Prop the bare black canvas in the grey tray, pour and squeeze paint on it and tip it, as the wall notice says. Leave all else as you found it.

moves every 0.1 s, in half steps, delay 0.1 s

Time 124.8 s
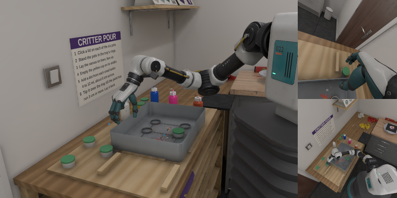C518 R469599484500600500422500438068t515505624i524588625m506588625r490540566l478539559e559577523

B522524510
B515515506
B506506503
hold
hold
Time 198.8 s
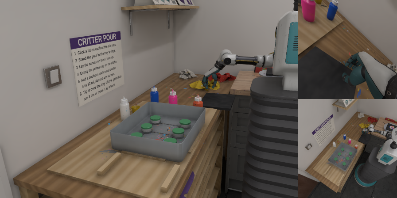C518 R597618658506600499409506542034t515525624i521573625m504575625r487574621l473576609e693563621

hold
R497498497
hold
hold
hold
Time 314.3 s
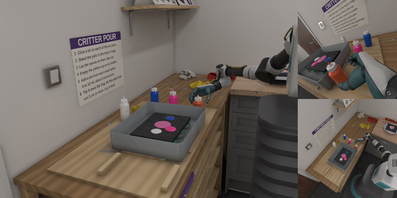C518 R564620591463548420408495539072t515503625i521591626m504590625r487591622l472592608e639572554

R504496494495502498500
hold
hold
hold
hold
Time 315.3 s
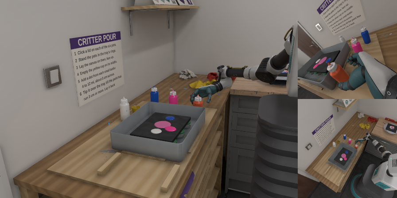C518 R565620591462543418409500542072t515503625i521591626m504590625r487591622l472592608e639572554

R492510477
R483524459
R478532446
R477526451
R482520460
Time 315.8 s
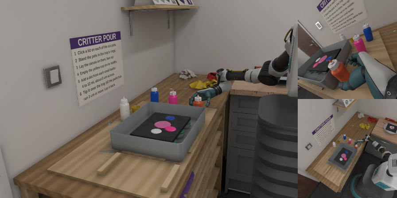C518 R562624585462543418409500542072t515503625i521591626m504590625r487591622l472592608e642576551

R488512470t500505500i500496500m500494500r500494500l500491502
R494504483t500511500i500490500m500488500r500488500l500484501
Rt500511500i500490500m500488500r500488500l500485501
Rt500510500i500490500m500488500r500488500l500489500
Rt500510500i500489500m500488500r500488500
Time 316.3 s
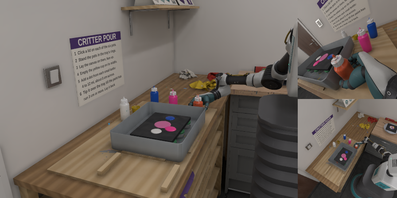C518 R560628579462543418409500542052t515513625i521581626m504579625r487579622l472577609e643579548

Rt500509500i500488500m500498500r500495500l500495500
Rt500502499i500500499r500499500l501500500
Rt500509498i500501499m500500499r500500499l500501500
Rt500515497i500498499m500497499r500498499
Ri500495499
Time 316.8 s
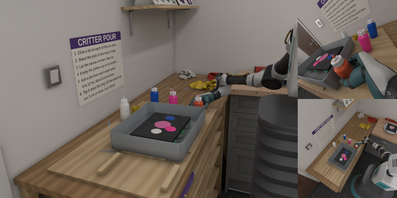C518 R560628579462543418409500542045t516515624i521576625m504576625r487574622l473573609e643579548

R501492497t500516498i500491499m501492499r501498500l500497500
R501472497
R499446498
R500416500m500493498r500497499
R501396497t500516497
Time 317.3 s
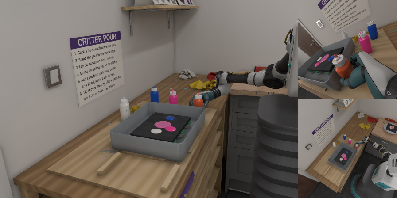C518 R559623579462543418409500542042t515517624i521574625m504575626r488574622l472571609e647578549

R499376494501498502500
R491366484503494503500
R466376465513484509500
R438398442524472518500
R417436424531460525500
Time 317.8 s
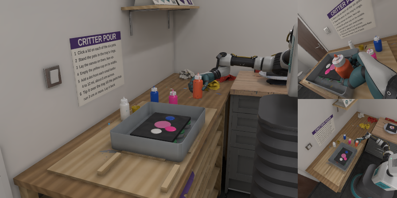C518 R557595576465545418407496537042t515517624i521574625m504575626r487574621l472571609e657565556

R404468414537454527500
R398488408539454528500
R400492407542454529500
R404492405542454529500
R404492405539454528500
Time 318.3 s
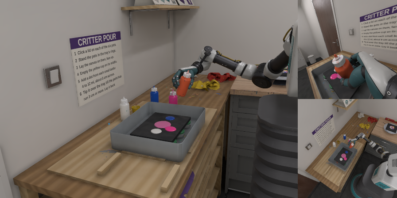C518 R535588556483564425405469495042t515517624i521574625m504575626r487574621l472571609e630578548

R403500404538456526500
R402510402536458525500
R404522401530466522500
R406532405525472517500
R407542408522478514500
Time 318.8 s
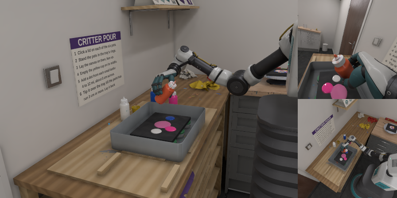C518 R508592530491583445426458448042t515517624i521574625m504575626r487573621l472571609e591579526

R413544412518480516500
R431540426521486528500
R455532446528492542500
R484522470529498555500
R502512486530500561500
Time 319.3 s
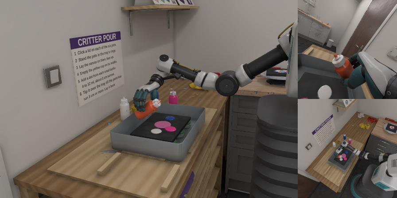C518 R490603513477589461444455430042t515517624i521574625m504575626r487573621l472571609e583580511

R510508493528500562500
R510508493528500562500
R508508494528500562500
R506504495528500562500
R506504495528500562500
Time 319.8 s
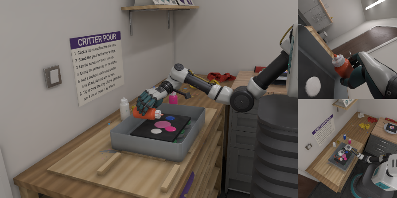C518 R490605513436574479468450420042t516517624i521574625m504574625r487573621l472571609e595592506

R506504495528500557500
R506502495523500546500
R505500497516500535500
R501498497508500518500i500494499m501493498r500499500
R501498497
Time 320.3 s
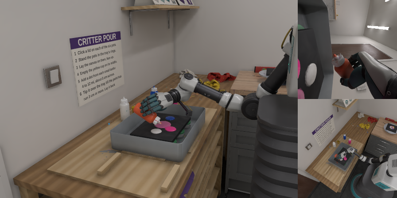C518 R490605512410542492488458410042t516517624i521574625m504574625r487573621l472571609e605598504

hold
hold
hold
hold
R502498499
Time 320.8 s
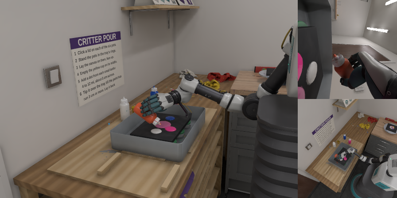C518 R490605512409540492489459409042t516517624i521574625m504574625r487573621l472571609e605599504

hold
hold
hold
Rt500527493i499488497m500490497r500498500
Rt501540486i499481495m500486495r500496500
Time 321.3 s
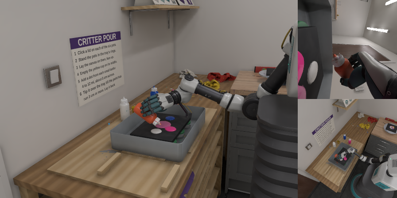C518 R490606513409540492489459409042t516517624i521574625m504574625r487573621l472571609e606599504

Rt502542485i499480495
Rt502542484i499478494m501484495r501495499l500498500
Rt501541485r501494499
hold
hold
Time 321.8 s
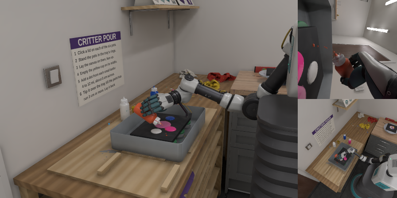C518 R490606513409540492489459409040t517519624i520573625m504574625r488573622l472569609e606599504

hold
hold
hold
hold
hold
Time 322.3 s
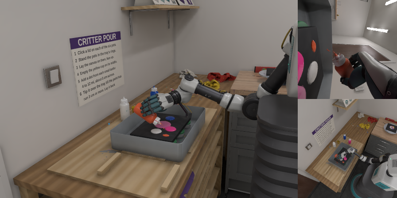C518 R490606513409540492489459409040t517519624i520573625m504574625r488572622l472569609e606599504

hold
hold
hold
hold
hold
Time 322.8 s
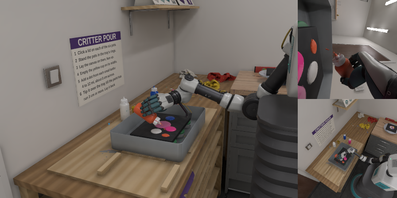C518 R490606513409540492489459409040t517519624i520573625m504574625r488572622l472569609e606599504

hold
hold
Rt500542485
hold
hold
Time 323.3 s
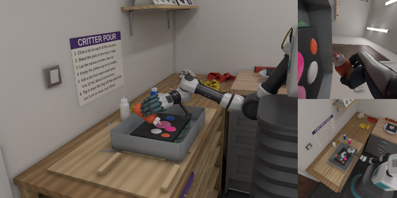C518 R490606513409540492489459409040t516519624i520573625m504574625r488572622l472569609e606599504

hold
hold
hold
hold
hold
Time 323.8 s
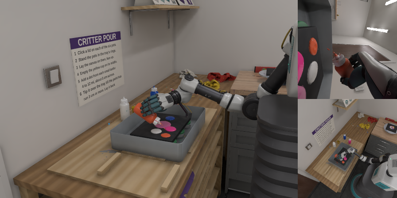C518 R490606513409540492489459409040t516519624i520573625m504574625r488572622l472569609e606599504

Rt499542485i500479495
hold
hold
hold
hold
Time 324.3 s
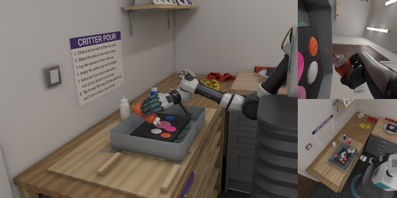C518 R490606513409540492489459409040t515518624i521573625m504574625r488573622l472569609e606599504

hold
Rt500541485i499480495
Rt500537488i499483496m500485496
Rt499531491i500486497m500487496r500495499
Rt498527493i500488498m500488497r500496499
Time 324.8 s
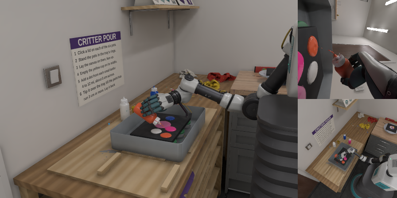C518 R490606513409540492489459409040t515518624i521573626m504574625r488573622l472569609e606599504

Rt497524494i500490498m501489497
Rt497522495i500491498m501490497r500497499
Rt498521495i500492498
Rt498520496r500498500
Rt499520496i499494499m500491497
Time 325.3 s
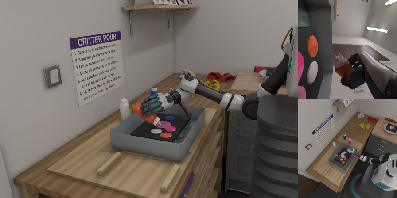C518 R490606513409540492489459409041t514517624i522572625m504574625r487573621l472569609e606599504

Rt499519496
hold
hold
hold
Rt500519497
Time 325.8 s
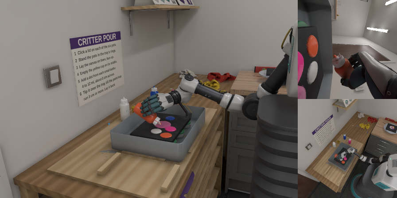C518 R490606513409540492489459409042t514516624i521573625m504574625r487573622l472569609e606599504

Rt500518497m500492498
hold
hold
R501494497496500491500
R499492498489500476500
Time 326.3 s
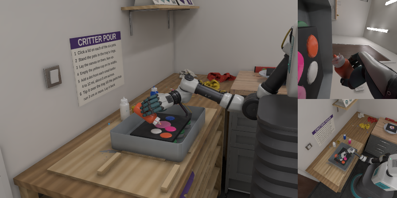C518 R490606513409540492489459409042t515516624i521573625m504574625r487573622l472569609e606599504

R497490499482500462500
R497490499477500449500
R496488500473500442500
R494488501472500440500
R494486501472500440500
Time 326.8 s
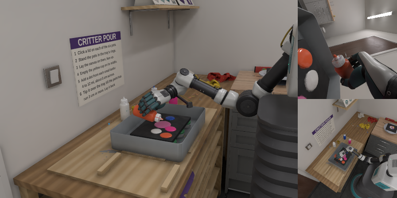C518 R490605513427566484474451417042t515516624i521573625m504574625r487573622l472569609e598594505

R494484501472500440500
R494482501472500440500
R494482501472500440500
R505474511472502444500
R520462524471508447500
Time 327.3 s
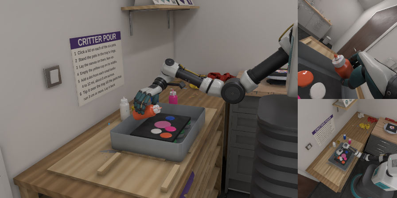C518 R490603513474589462446454430042t515516624i521573625m503574625r487573622l472569609e581577513

R545446545473514460500
R566430562475520474500
R580424573476524482500
R583424574477526484500
R586434577475530483500
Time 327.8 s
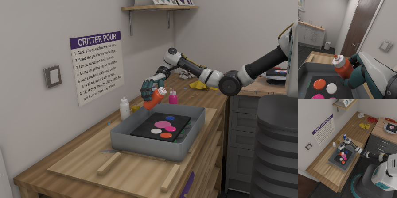C518 R502590525491584446427458447042t515516624i521573625m503574625r487573622l472569609e588578524

R589446580471532480500t501518497i500494499
R594464585468536477500
R595476588467538476500
R600490588464540475500
R600496588464540475500
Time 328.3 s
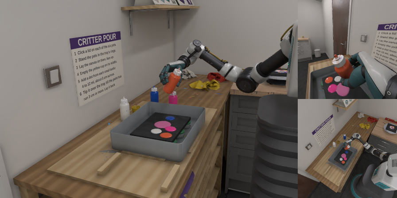C518 R524579546486570430409463481042t515516624i521573625m503574625r487573622l472569609e616580543

R600500588464542475500
R600500588464542475500
R599512587465542476500
R593530583468540477500
R574562565474532481500
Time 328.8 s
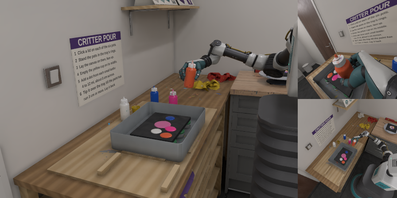C518 R549579568471551419404485525042t515516624i521573625m503574625r487573622l472569609e652565557

R550594543481520487500
R524620520490510492500
R507628506
R499622498
R498612496
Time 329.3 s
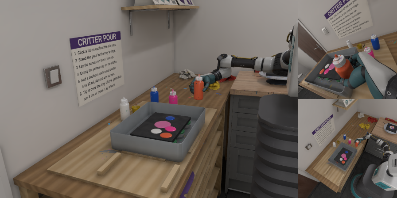C518 R560607579462542418409500542042t515516624i521573625m503574625r487573622l472569609e654572553

R500590496
R500568496
R501546497
R501530497t501517497i499495499m501492498
R501514497500500500500t500508499i500498500m500496499r500499500
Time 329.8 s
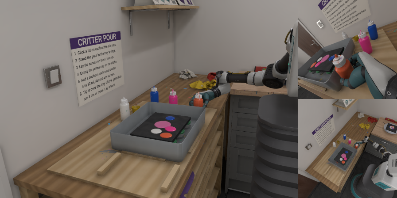C518 R560626579462542418409500542042t515516624i521573625m503574625r487573622l472569609e644579549

Rt500499500i500501500m500501500r500501500
Rt499497500i500502500m500503500r500503500l500503500
R501498497t499496500i500504500m500505500r500505500l500505500
Rt499489500i500514500m500513500r500514500l500518500
Rt500486500i500519500m500515500r500517500l500519499
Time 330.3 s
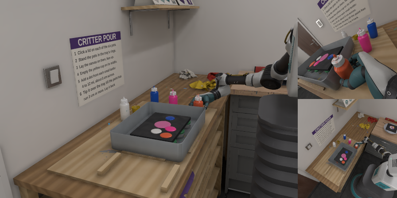C518 R560628579462542417409500542050t515512624i521577626m503578625r487577622l472573609e642579548

Rt500490500i500514500l501515499
Rt500496500i500506500
Rl501503499
Ri500499500l500503499
hold
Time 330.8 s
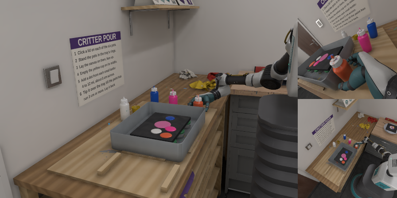C518 R560628579462542417409500542076t515501625i521593626m503592625r487592622l473591609e642579548

hold
hold
R508486514
R517474532
R523462545
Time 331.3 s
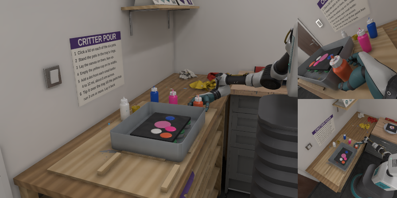C518 R560627580462542417409500542075t515501625i521592626m503592625r487592622l472594608e642579549

R524458548
R522458543
R517460532503500501500t500504500i500497500m501495500r500496500l500496502
R501456513507502501500
R484448494513502500500m500495500
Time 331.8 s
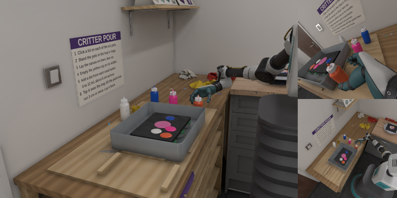C518 R565618592462543418409499542072t515503625i521590626m504589625r487591622l472592608e640571555

R469434477520504500500t500504500i500497500m500496500r500496500l500496500
R460422470523504503500r500496500l500497500
R451414465528506505500t500504500i500497500
R440416461537506505500i500497500
R433424456548508504500t500503500i500500499m500499500
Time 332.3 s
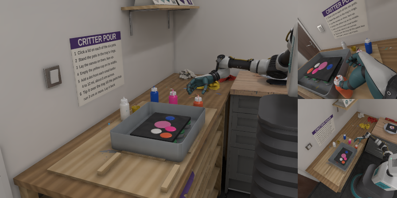C518 R557603588459555428411491544063t515508625i521587626m504585625r487585622l472587609e653568555

R434448453551508505500t500499500i500502500
R437468454552508507500t500506500i500498500m500498500
R438484456552508507500t500499500i500498500m500501500
R437490458552510507500m500501500
R440492461543508507500t500498500
